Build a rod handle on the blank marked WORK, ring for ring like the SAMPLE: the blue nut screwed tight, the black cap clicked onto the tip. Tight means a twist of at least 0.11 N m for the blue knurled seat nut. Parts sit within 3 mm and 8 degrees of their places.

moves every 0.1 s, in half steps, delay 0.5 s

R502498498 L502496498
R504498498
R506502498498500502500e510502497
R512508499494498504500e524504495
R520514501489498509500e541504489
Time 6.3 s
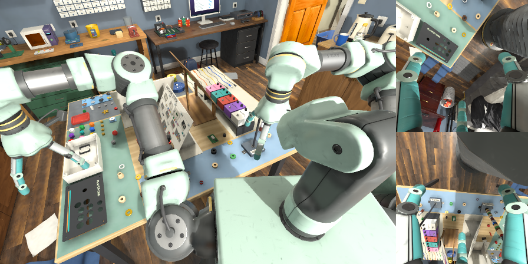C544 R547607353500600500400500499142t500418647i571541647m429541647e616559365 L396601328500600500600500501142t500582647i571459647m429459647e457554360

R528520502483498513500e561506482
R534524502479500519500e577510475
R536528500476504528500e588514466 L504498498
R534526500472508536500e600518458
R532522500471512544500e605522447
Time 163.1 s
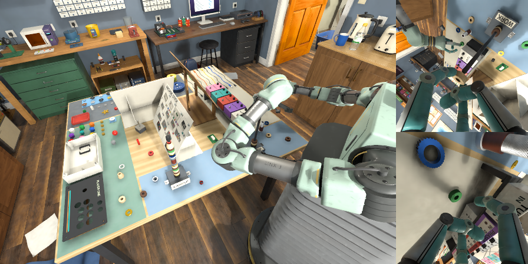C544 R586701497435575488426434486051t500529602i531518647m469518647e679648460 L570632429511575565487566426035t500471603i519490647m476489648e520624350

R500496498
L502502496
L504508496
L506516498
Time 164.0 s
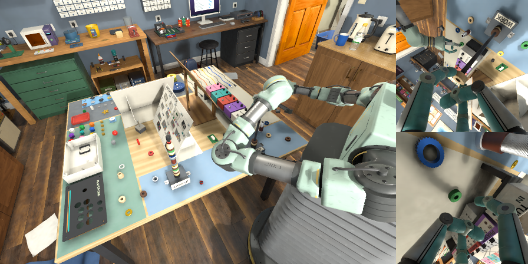C544 R586701497435575488426434486051t500529602i531518647m469518647e679648460 L570634429510575565487566426035t500471603i519490647m476489648e520625349

L500586496e528584472
L500600496500500500500e534592464
L500608496e540596459
L500610496e543590455
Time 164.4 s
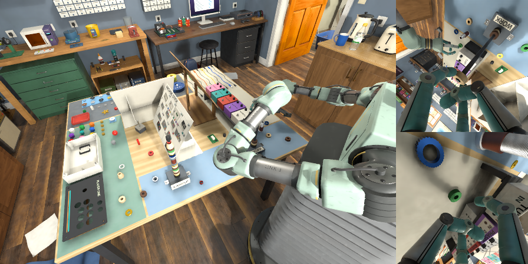C544 R585701497435575488426434486051t500529602i531518647m469518647e679648460 L570639429511575565487566426035t500471603i519490647m476489648e521629348

L500612496e543584453
L500612496e543576453
L500608496e541568455
L500602496
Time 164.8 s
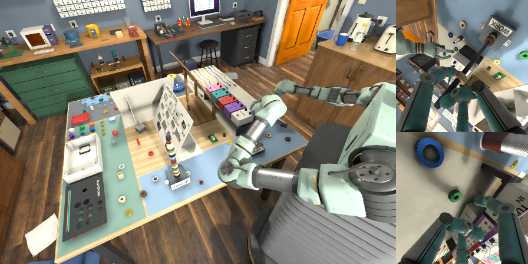C544 R585701497435575488426434486051t500529602i531518647m469518647e679648460 L570657429511576565487566426035t500471603i519490647m476489648e527647342

L500588496
L502570496
L500552496
L500538496
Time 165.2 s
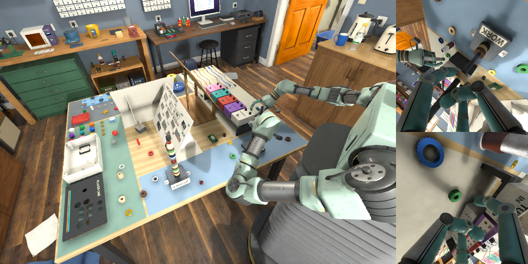C544 R586701497435575488426434486051t500529602i531518647m469518647e679648460 L570674429511576565487565425035t500471603i519490647m476489648e532658336

L500524498500500500500
hold
hold
hold
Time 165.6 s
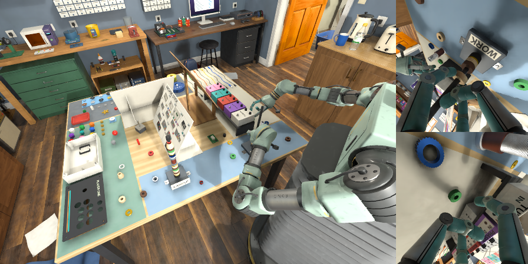C544 R585701497435575488426434486051t500529602i531518647m469518647e679648460 L570690429511576565487566426035t500471603i519490647m476489648e539667328

hold
hold
Li504498499m495497500
Lm496498499
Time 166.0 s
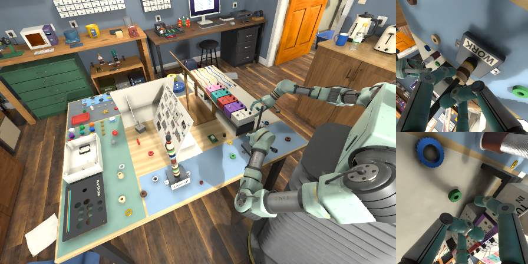C544 R586701497435575488426434486051t500529602i531518647m469518647e679648460 L570694429511576565487566426035t500471603i519490647m476489648e540668327

Li504498499m496498499
Li505497500m494497500
Li506496501m496496500
Li506496501m498496500
Li506496500
Lm500499499
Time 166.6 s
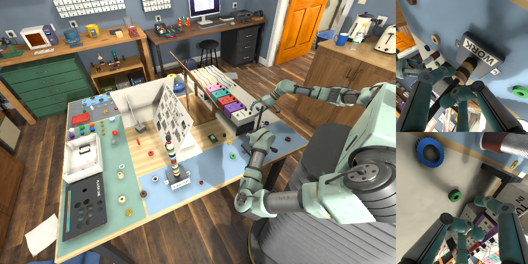C544 R585701497435575488426434486051t500529602i531518647m469518647e679648460 L570694429511576565487565425040t500471603i522489646m473487648e540668327

Li502498500
hold
Lm500499500
hold
